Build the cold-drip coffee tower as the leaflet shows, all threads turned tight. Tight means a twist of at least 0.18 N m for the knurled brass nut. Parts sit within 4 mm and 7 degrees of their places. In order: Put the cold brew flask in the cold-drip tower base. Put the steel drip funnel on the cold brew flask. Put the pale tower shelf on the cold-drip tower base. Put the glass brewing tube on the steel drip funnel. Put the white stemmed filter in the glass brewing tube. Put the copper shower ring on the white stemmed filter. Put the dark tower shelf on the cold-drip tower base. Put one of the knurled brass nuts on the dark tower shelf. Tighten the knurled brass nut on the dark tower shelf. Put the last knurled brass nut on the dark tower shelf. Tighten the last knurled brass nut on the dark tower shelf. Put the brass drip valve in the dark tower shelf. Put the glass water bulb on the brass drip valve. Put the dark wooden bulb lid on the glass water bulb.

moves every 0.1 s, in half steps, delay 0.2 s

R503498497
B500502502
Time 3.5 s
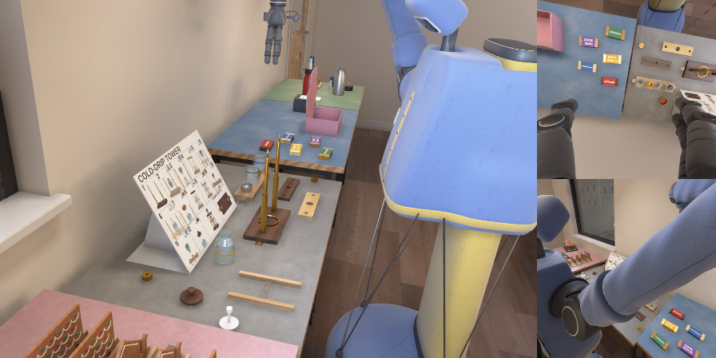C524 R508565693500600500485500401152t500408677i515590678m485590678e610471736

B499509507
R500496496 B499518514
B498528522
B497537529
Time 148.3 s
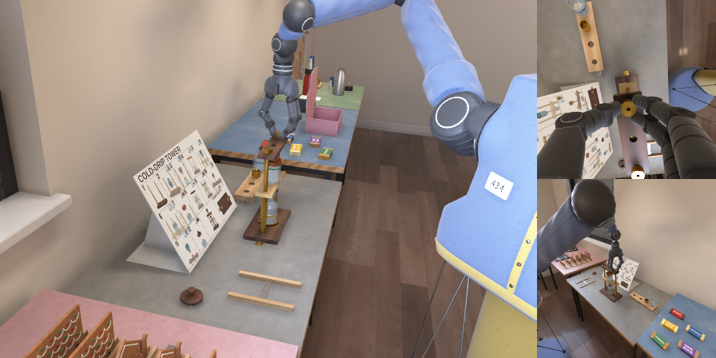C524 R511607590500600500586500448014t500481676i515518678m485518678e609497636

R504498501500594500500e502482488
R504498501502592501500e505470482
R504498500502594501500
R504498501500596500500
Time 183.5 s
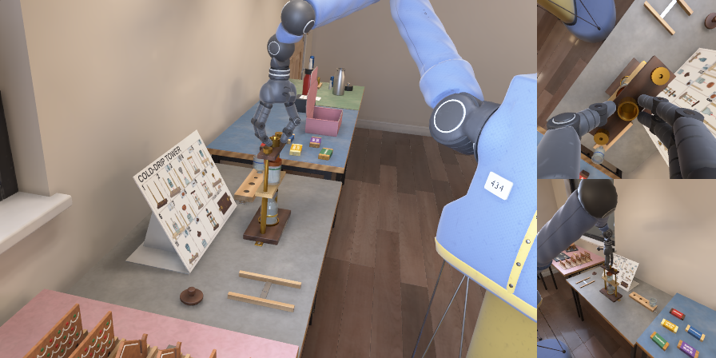C524 R509607571500600500408500461036t500470677i515528678m485530678e597492630

hold
R503484499
R503468499
R503456499
R504454501t500496500i500504500m500504500
R504458512t500488500i500513500m500512500
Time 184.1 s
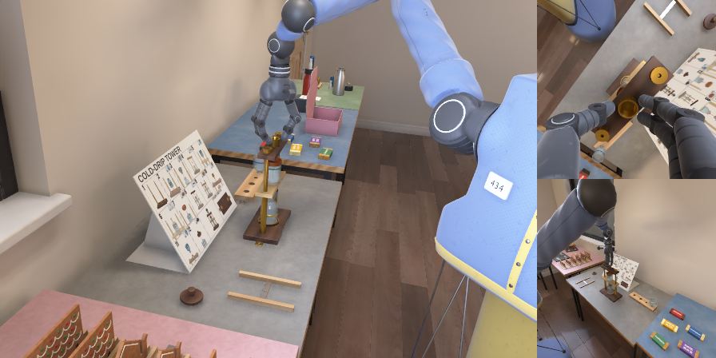C524 R509604571500600500408500461037t500470677i515529678m485529678e598490629

R501466530t500485500i500516500m500515500
R501482558e532494501
R503498582e536500507
R501518599e532512517
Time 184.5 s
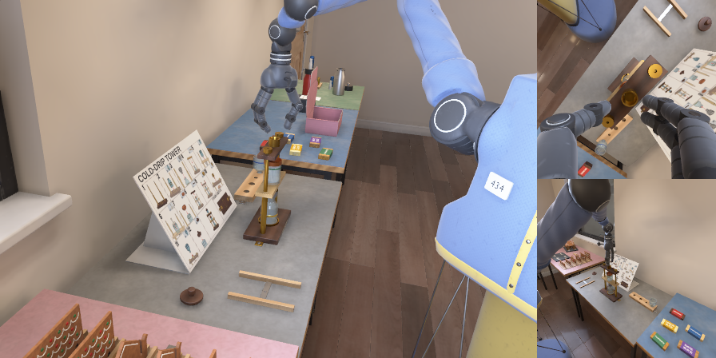C524 R509596574500600500408500461055t500460677i515538678m485538678e603487627

R497534608e523520519
R494546609m500501500e512524520
R492552604e503524520
R491558602e497526520
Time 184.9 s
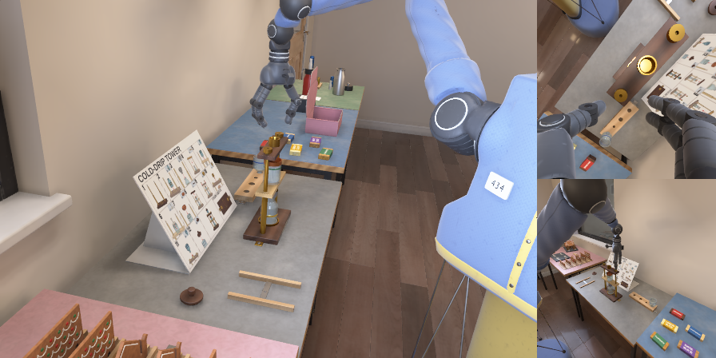C524 R508601597501600499408500461067t500454677i515545678m485544678e611490631

R490560599e491528518
R490562599e486530518
R489562601
R490562603
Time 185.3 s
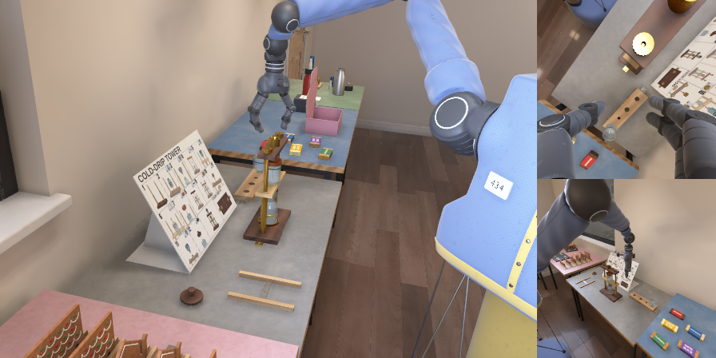C524 R506612616501600499408500461068t500454677i515545678m485544678e611494634

R489564601
R489564601
R488562598
R490564599
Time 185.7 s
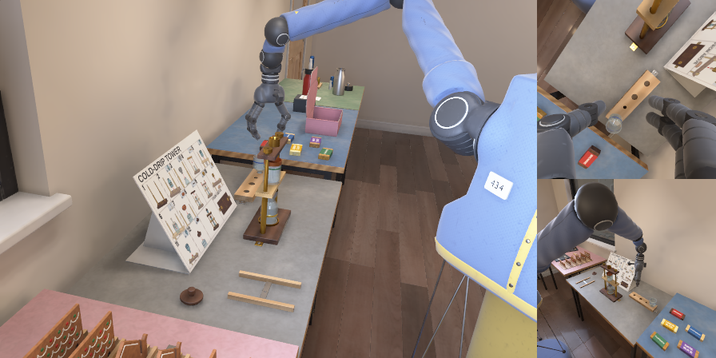C524 R503627641501600499408500461068t500454677i515545678m485544678e606501638

R490566597
R491562584
R493556568
R495542547
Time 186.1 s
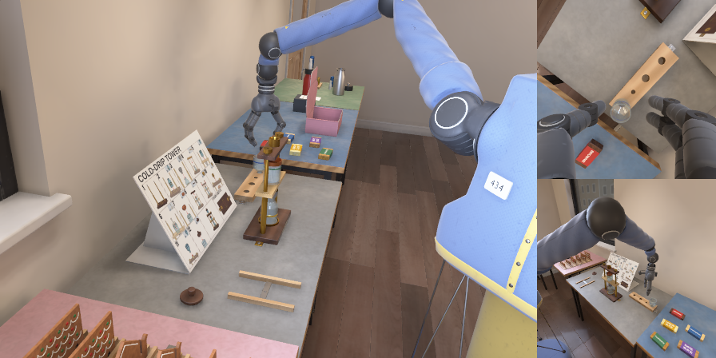C524 R501640659501600499408501461068t500454677i515545678m485544678e601507641

R498530527
R498512510
R500502500
hold
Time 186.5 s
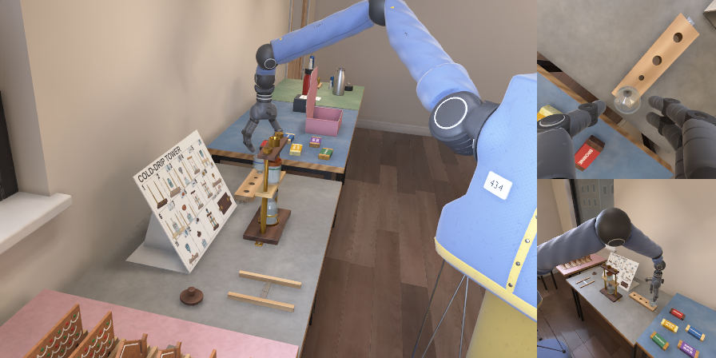C524 R500650671501600500408501461068t500454677i515545678m485544678e596513643

hold
R503498499
hold
hold
hold
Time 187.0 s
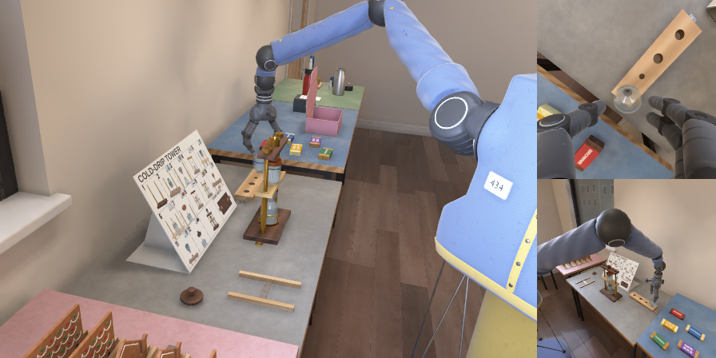C524 R500650671501600500408501461068t500454677i515545678m485544678e596513643

R501510498
R501528498
R501544498
R501548498t500504500i500496500m500496500
R501538498t500511500i500488500m500489500
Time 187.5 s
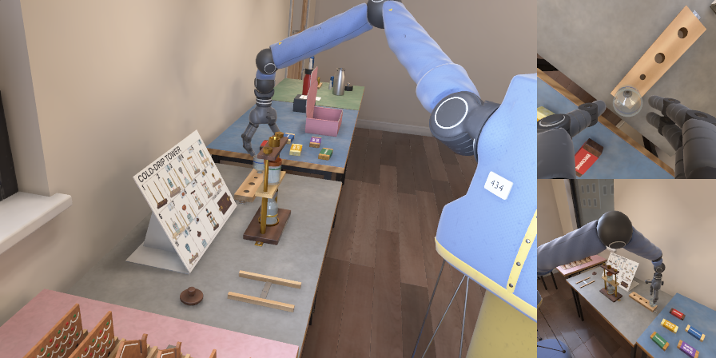C524 R500656671501600500408501461068t500454677i515545678m485544678e595517644

R503526497t500504499i500497500m500497500
R503510499t500502500i500498500m500498500
R503500499t500501500i500499500m500499500
Rt500507499i500494499m500494499
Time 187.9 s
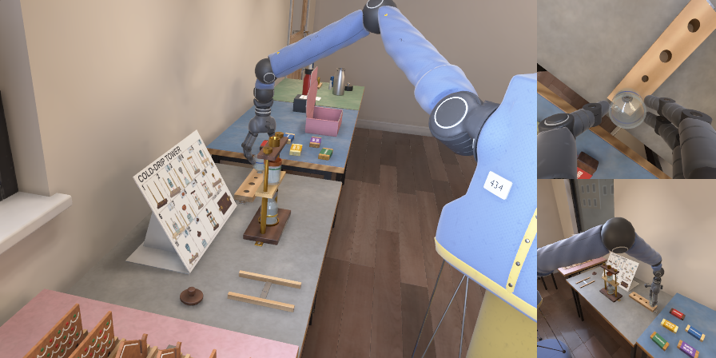C524 R500663671501600500408501461055t500461676i515538678m485538678e593520645

Rt500513497i500490498m500490498
Rt500501500i500500501m500499500
Rt500504499i500497500m500496499
Rt500510498i500493499m500492499
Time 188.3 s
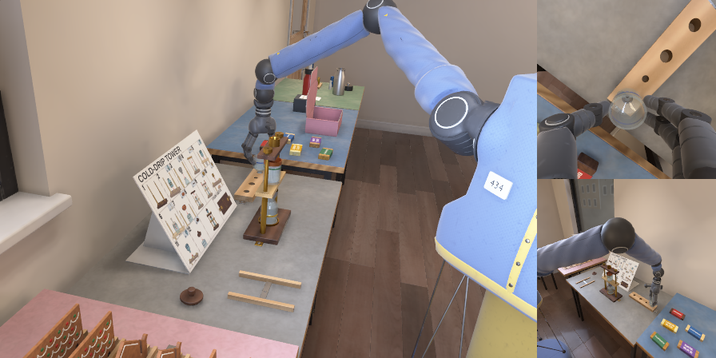C524 R500663671501600500408501461050t500464676i515536677m485537678e593520645

Rt500514497i500489498m500489498
R501494498i500490498
R501482498t500514497i500489498m500488498
R503466499
R503448499
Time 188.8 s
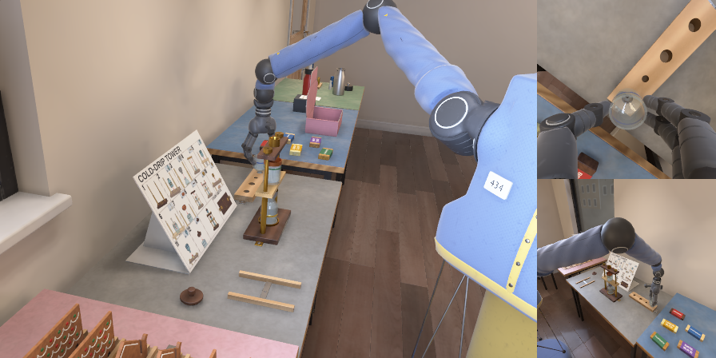C524 R500663671501600500408501461049t500464676i515536678m485537678e593520645

R501434492
R501422475
R501412453
R499410429
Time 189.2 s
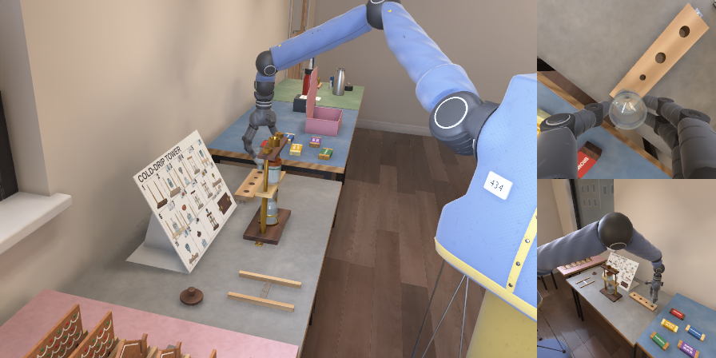C524 R500653670500600500408501461049t500464676i515536678m485536678e596515644

R499410414
R498416405e509464482
R498418400e507466481
R498418400e505470482
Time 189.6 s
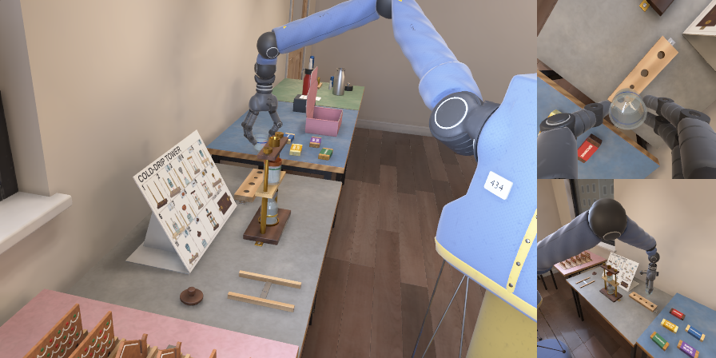C524 R499633654500600501408500461049t500464676i515535678m485536678e602503639

R498420399e502474484
R498420399e500474483
R498422399e496474481
R500420399
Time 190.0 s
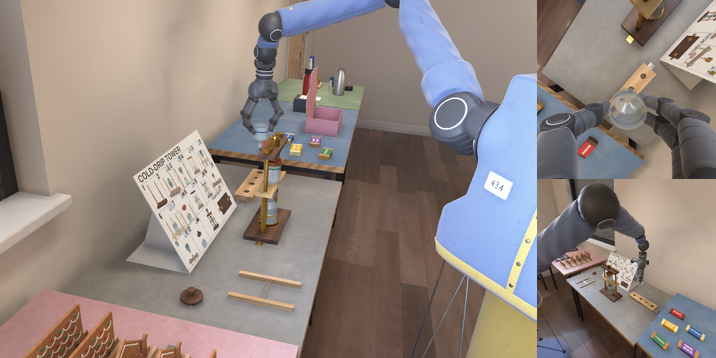C524 R498618636500600501408500461049t500464676i515535678m485536678e605497636

R500420399
R502422396
R504424396
R511428395
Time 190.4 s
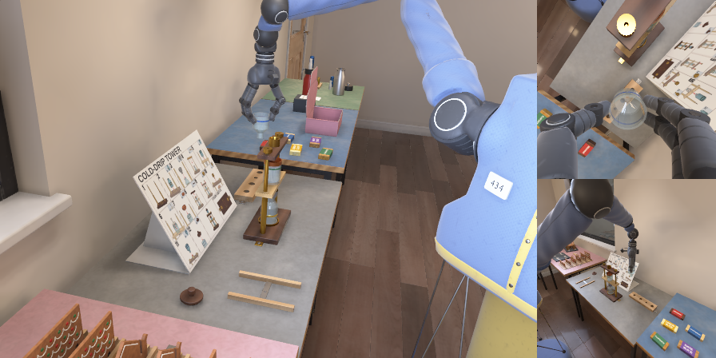C524 R498600613500600501408500461049t500464676i515535678m485536678e605489629

R520434392e496474477
R528452399e500480483
R535466410
R530484434
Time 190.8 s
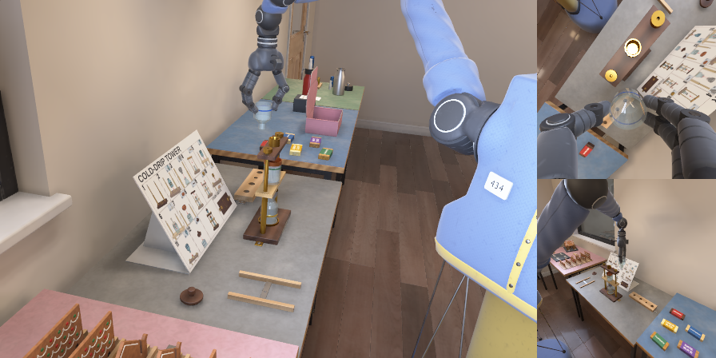C524 R500588593500600501408500461049t500464676i515535678m485536678e604484625

R521498457
R510502478
hold
hold
